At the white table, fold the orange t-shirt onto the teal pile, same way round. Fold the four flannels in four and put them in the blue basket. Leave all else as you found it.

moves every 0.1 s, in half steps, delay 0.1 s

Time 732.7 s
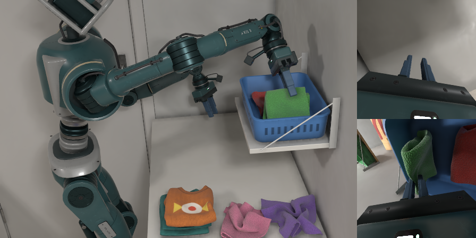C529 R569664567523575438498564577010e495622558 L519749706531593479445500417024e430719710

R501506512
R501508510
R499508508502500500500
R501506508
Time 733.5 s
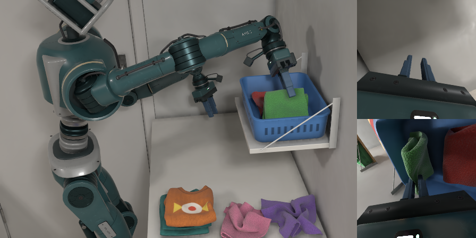C529 R569667571524576440498562578010e496623559 L519749706531593479445500417024e430719710

R501508510e501496510
R501508512
R499506512502500500500
R499506510
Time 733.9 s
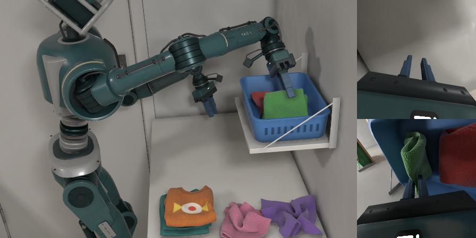C529 R569668573524576440498562578010e496623561 L519749706531593479445500417024e430719710

R499506510504500500500
R501508510
R499508510504498500500
R499508510
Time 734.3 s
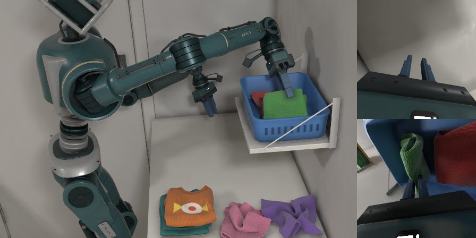C529 R569670575524577441498561579010e496624562 L519749706531593479445500417024e430719710

R499506510504500500500
R501508512
R501508512504500500500
R499506512
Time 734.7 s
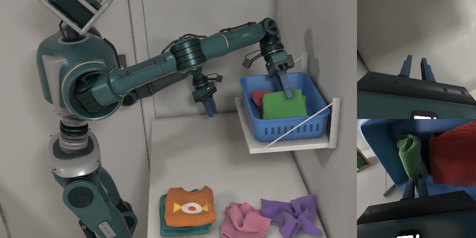C529 R569671577524579443498559581010e497625563 L519749706531593479445500417024e430719710

R499506510504500500500
R499508510504500500500
R501508510504500500500
R501506510504500500500
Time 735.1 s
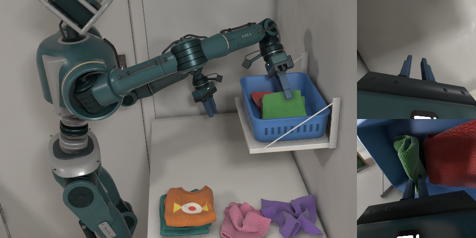C529 R569673579523580445498557582010e497625563 L519749706531593479445500417024e430719710

hold
hold
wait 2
R500502500
R500508500500498498500
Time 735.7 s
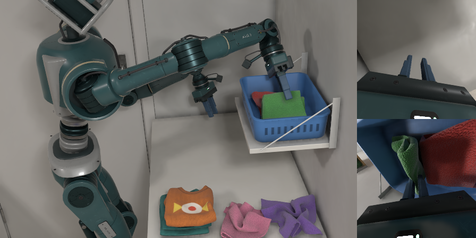C529 R569674580523581446498556583010e497626563 L519749706531593479445500417024e430719710

R498512498
R498512496
R501510494
R501510494500498498500
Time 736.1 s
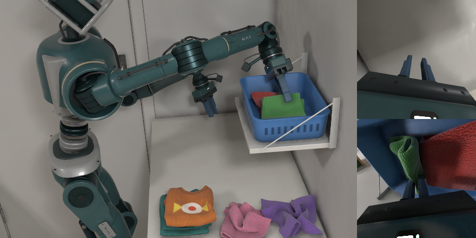C529 R569676580525580446498556583010e497626562 L519749706531593479445500417024e430719710

R500512496
R498512496
R498510496
R501510494498498500500
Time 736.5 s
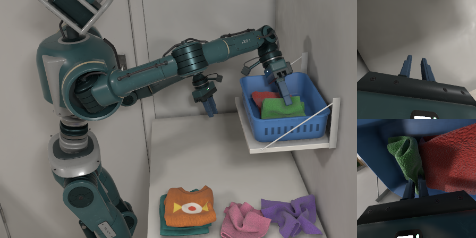C529 R569678579526580446498556583010e497627560 L519749706531593479445500417024e430719710

R501510494
R501510492500500498500
R501510492
R501510492500498498500
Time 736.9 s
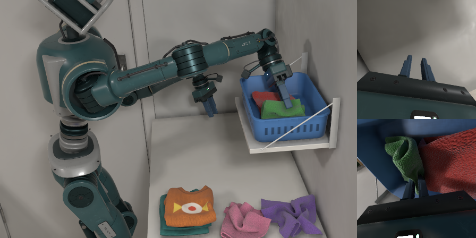C529 R569680577527579446498557582010e497628559 L519749706531593479445500417024e430719710

R501510494
R500508496
hold
hold
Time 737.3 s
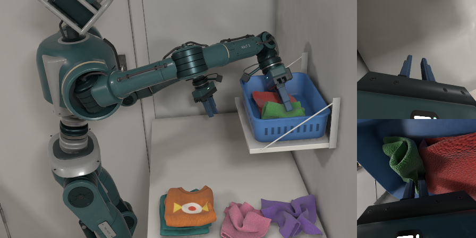C529 R569681576528579446498557582010e497628558 L519749706531593479445500417024e430719710

hold
R500496504
R501490510
R501488516
R501488516500502500500
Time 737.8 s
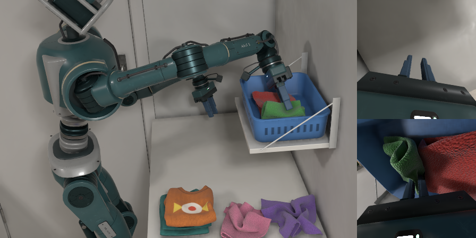C529 R569680578528579446498557582010e497628559 L519749706531593479445500417024e430719710

R499492510
hold
R500500500
hold
R500498502500500502522
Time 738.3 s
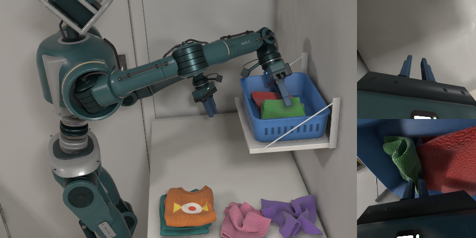C529 R569679579527579445498557582010e497627560 L519749706531593479445500417024e430719710

R500496504
R501494506
R502494504500498500500
hold
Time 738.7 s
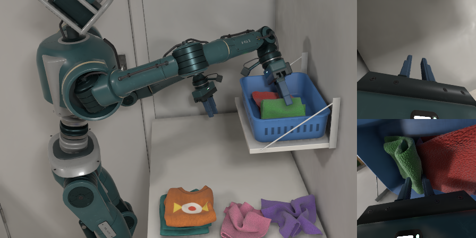C529 R569678580527579445498557582032e498627562 L519749706531593479445500417024e430719710

hold
hold
R497492508504500500500
R497480514508500499500e496484504
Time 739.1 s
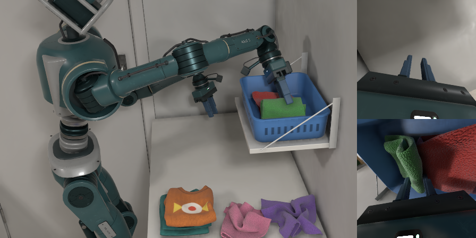C529 R569677581527580447497556583032e497627561 L519749706531593479445500417024e430719710

R494462520512500499500
R492450519516500497500
R493444513520498496500
R494444505524498496500
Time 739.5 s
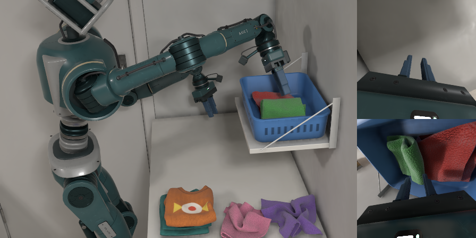C529 R567668584529585455498547588032e495622559 L519749706531593479445500417024e430719710

R494442503525498494500
R492442501525498494500
R492442497525498494500
R492446495524498496500
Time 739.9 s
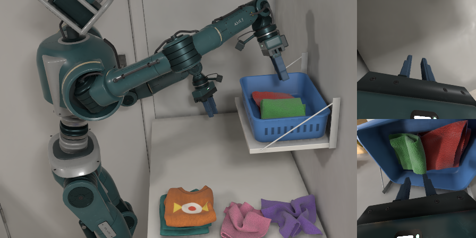C529 R566656585533590471498531595032e491619552 L519749706531593479445500417024e430719710

R493454493520498496500e482486474
R495468494512498497500e485488483
R496484496506500499500
R500494500
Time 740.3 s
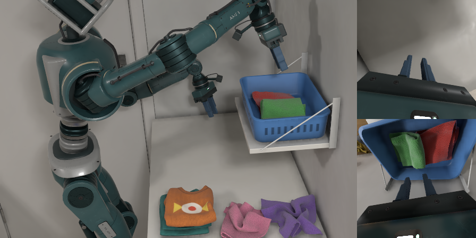C529 R565649583535592482497521598032e489617548 L519749706531593479445500417024e430719710

hold
hold
R499510488502500502492
R500522476504500504500
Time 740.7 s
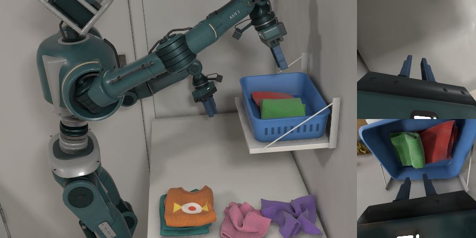C529 R565649583535592482498520598027e489617548 L519749706531593479445500417024e430719710

R499536464505500506500
R500546458507500509500
R498552456509502509500
R498558458509502511500
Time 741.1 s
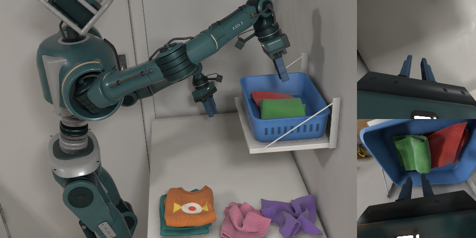C529 R564659574528595487497514599024e488623541 L519749706531593479445500417024e430719710

R497560466507500509500e493524469
R497564470505500506500
R496564474
R498566478
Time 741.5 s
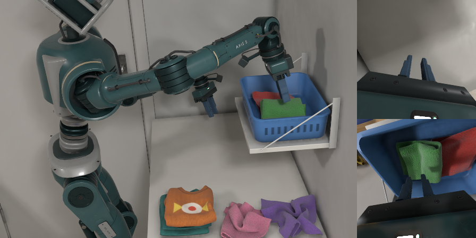C529 R564673568525596490497511599024e487628535 L519749706531593479445500417024e430719710

R499554484
R499540492
R500520496
hold
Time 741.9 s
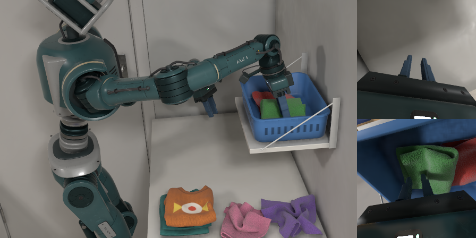C529 R564680566524596490497511599024e486632532 L519749706531593479445500417024e430719710

R500500500
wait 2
R500500500
R500502500
R500504500
R500506500
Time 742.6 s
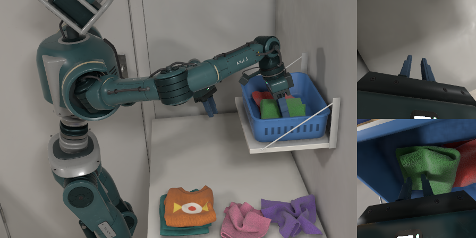C529 R564680566525596490497511599024e486632532 L519749706531593479445500417024e430719710

hold
R500504500
R500504500
R500504500
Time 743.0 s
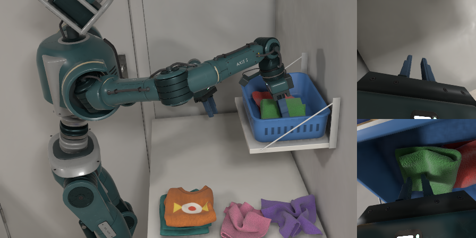C529 R564681566525596490497511599024e486633532 L519749706531593479445500417024e430719710

R500504500
R500504500
hold
hold
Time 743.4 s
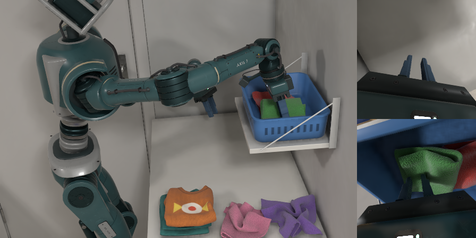C529 R564682566525596490497511599024e486633532 L519749706531593479445500417024e430719710

hold
R500502498
R501502494
R501504490
R499504486
R500504482
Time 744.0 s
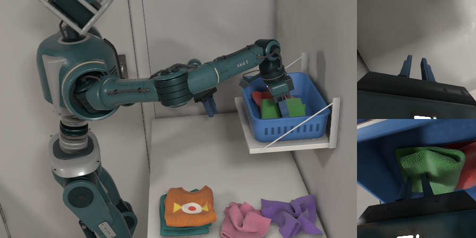C529 R564682564525596490497511599024e486634531 L519749706531593479445500417024e430719710

R500504482
R501504484
R501504488500502500500
R501502492
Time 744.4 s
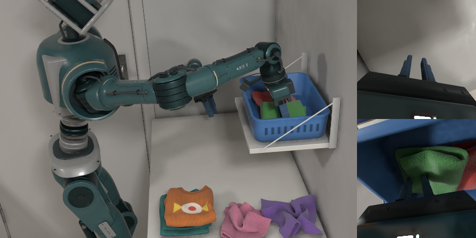C529 R564683561525596490497511599024e485634529 L519749706531593479445500417024e430719710

hold
R500502498
hold
hold
R500486500
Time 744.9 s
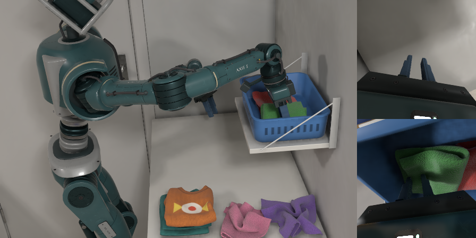C529 R564683560524596490498511599024e485635529 L519749706531593479445500417024e430719710

R498468500
R498448502502498500500
R497434506
R495426508502500496500
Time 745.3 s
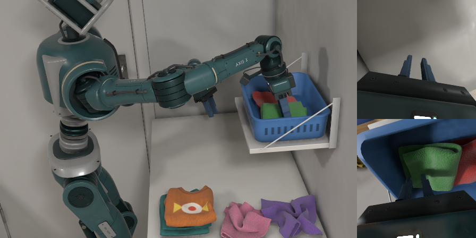C529 R563672561525597491497510599024e485632530 L519749706531593479445500417024e430719710

R493426511505500494500
R491430515507500491500e486474497
R488432521509498489500
R484434527509498489500
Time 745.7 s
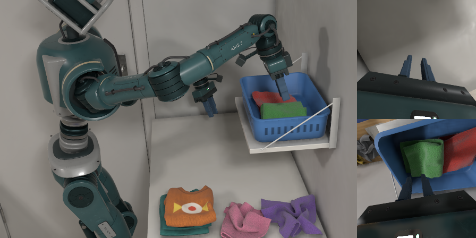C529 R562659564531595496497505600024e482627530 L519749706531593479445500417024e430719710

R481438529509500489500
R482450527507500491500
R486466519505500494500
R493482511
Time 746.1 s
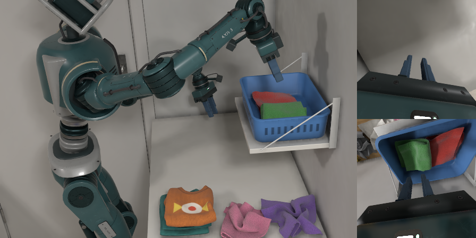C529 R558648569537593501497500600024e480624529 L519749706531593479445500417024e430719710

hold
hold
hold
R480500504500502498516
R455500508500506498500
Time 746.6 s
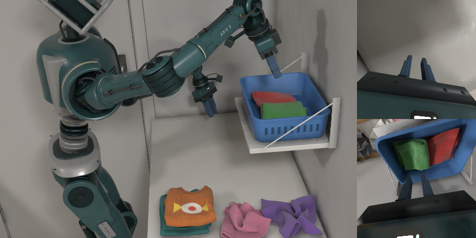C529 R558648570537593501497500600024e480624528 L519749706531593479445500417024e430719710

R429498514500510496500e469502467
R410500520500514496500e463502465
R400500523500516496500e465502467
R399502525500518496500
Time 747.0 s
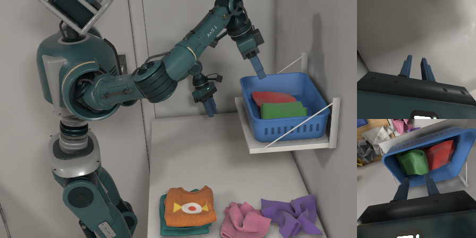C529 R542647573540592498505500600040e473625521 L519749706531593479445500417024e430719710

R409510532499520490500
R420522539497522486500
R440548541495520484500
R459574537495514484500
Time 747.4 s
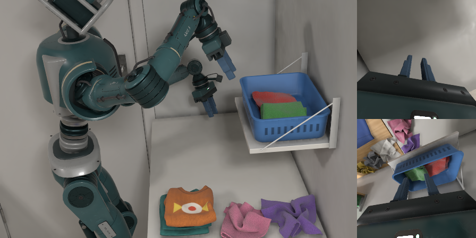C529 R524650580547588491519500598040e471625519 L519749706531593479445500417024e430719710

R473592532495510484500e513508507
R477596528497508484500e517506514
R482596525497508486500
R484598521497508488500
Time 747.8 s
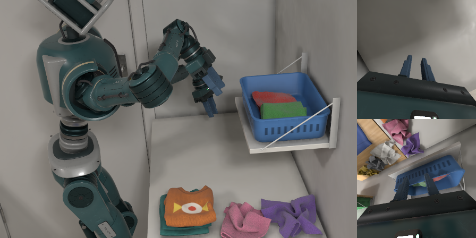C529 R518669586557581484527500596040e475627522 L519749706531593479445500417024e430719710

R488600517495508488500
R491600515495508486500
R495600512497510486500
R499600506497510488500e550530549
